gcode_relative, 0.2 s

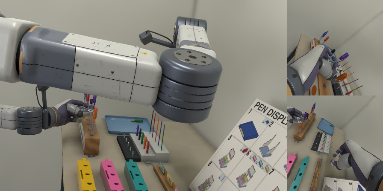R 577 -55 1003, 0 0 -100, 52 86 0, 3, tips 15 34 124, 16 60 125, 6 44 74, -10 40 66, -21 39 60. L 470 194 902, 96 -27 -4, -28 -96 -4, 0, tips 18 -36 106, 19 -56 108, 7 -45 63, -10 -42 56, -22 -41 51. Camera 12 -866 1245, 50 84 -23, 87 -48 13

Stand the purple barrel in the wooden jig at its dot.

T1 G91 G1 X0.0 Y0.0 Z0.0 A0.0 B0.0 C0.0 S3.3
T2 G91 G1 X-1.0 Y0.3 Z-5.1 A0.7 B1.7 C0.0 S0.0
